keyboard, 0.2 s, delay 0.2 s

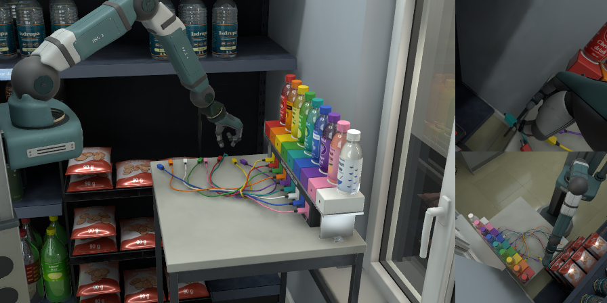R 10 706 1733, -11 97 24, 95 3 32, 12, tips 16 28 124, 15 67 125, 6 43 74. Base. Camera 752, 1 39 92, 100 -1 0

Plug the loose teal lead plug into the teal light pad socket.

> a1 x1
